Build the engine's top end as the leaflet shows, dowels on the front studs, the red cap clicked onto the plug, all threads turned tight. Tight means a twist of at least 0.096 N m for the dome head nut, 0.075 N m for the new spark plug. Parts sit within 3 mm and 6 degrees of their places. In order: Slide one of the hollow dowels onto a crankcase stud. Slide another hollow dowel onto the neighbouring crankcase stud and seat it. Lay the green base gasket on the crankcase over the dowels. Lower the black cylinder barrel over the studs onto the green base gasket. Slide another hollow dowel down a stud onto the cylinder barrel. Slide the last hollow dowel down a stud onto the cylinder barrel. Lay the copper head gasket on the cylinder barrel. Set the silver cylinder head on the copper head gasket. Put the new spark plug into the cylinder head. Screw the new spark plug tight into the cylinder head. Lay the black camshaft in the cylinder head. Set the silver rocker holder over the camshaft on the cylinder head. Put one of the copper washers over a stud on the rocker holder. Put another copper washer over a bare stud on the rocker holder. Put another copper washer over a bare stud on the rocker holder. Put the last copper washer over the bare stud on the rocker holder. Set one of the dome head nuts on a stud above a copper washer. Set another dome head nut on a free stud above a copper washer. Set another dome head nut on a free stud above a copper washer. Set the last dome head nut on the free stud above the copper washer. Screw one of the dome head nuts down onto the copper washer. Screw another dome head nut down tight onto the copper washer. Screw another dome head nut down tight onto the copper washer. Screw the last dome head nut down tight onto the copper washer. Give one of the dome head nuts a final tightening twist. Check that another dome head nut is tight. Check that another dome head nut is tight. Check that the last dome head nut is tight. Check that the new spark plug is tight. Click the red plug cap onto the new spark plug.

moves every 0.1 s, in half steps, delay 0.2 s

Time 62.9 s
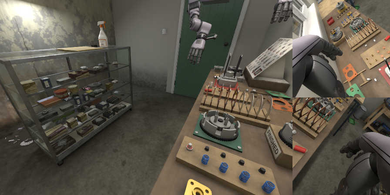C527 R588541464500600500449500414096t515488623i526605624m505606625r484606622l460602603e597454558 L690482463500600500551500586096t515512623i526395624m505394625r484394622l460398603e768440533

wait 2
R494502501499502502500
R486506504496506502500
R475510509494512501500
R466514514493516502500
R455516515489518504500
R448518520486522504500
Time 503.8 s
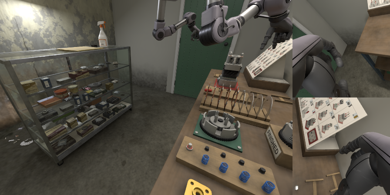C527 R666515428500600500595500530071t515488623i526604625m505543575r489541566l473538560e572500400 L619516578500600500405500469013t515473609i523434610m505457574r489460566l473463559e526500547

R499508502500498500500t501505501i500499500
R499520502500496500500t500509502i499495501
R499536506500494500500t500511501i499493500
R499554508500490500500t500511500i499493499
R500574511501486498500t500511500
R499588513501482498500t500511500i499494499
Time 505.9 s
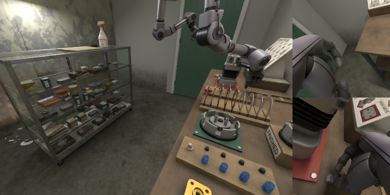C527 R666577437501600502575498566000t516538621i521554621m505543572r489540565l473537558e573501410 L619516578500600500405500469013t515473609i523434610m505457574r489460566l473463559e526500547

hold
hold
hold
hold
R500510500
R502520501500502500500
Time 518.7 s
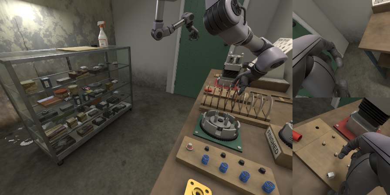C527 R630574411481598496517507598039t515510616i524585621m505543574r489540566l473537559e567489378 L615516583500600500406500467013t515473609i523434610m505457574r489460566l473463559e523500549

R502512501500456509500t500511496i499491493
R502512501501464507500t500508499i499490498
R503510499502472505500i499495500
R501506498500482504500i499495500
R500502500499490502500i500497500
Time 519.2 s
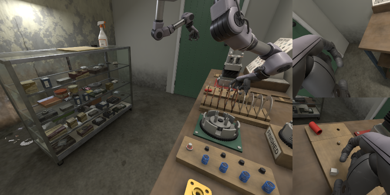C527 R631577411477597491481505598018t515523608i523571610m505543574r489540566l473537559e578494388 L615515583500600500406500467013t515473609i523434610m505457574r489460566l473463559e523500549

hold
Rt500502500
Rt500500499i500497499
Rt500499500i500499500
Rt500499500i500499500
Rt500501500i500501500
Rt500502500i500501500
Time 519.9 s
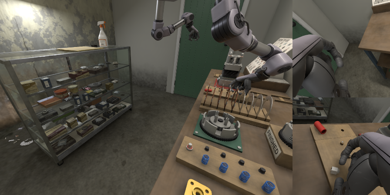C527 R631578411477597489474505596014t515526608i523566609m505543574r489540566l473537559e581495391 L615516583500600500406500467013t515473609i523434610m505457574r489460566l473463559e523500549

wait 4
R497506503
R491514505500502500500
R487520509499504502500
R487524509499506502500
R492522507
R495518502
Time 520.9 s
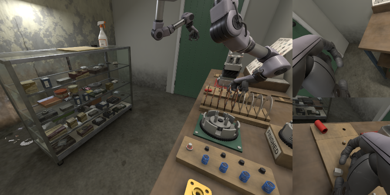C527 R629581412476596489476505597013t515526608i523566609m505543574r489540566l473537559e580495392 L615516583500600500406500467013t515473609i523434610m505457574r489460566l473463559e523500549

R497514501
R499512502
hold
R500506500t500500501
hold
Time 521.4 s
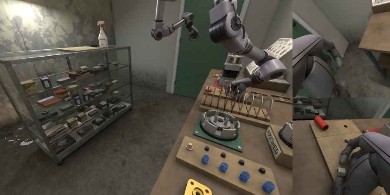C527 R628585413475596490477505597013t516526608i523566609m505543574r489540566l473537559e580496395 L615516583500600500406500467013t515473609i523434610m505457574r489460566l473463559e523500549

hold
Rt500502501i500498501
Rt500504501i500496501
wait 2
Ri499496500
Rt499503500
Rt499498500i500496500
Ri500496501
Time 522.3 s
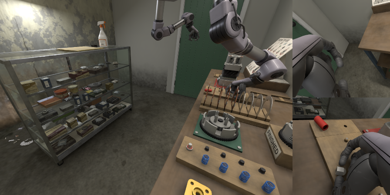C527 R628584412476596489477505597010t516528608i522563609m505543574r489540566l473537559e580496395 L615516583500600500406500467013t515473609i523434610m505457574r489460566l473463559e523500549

hold
Ri500496501
Ri499496501
hold
Ri499495500
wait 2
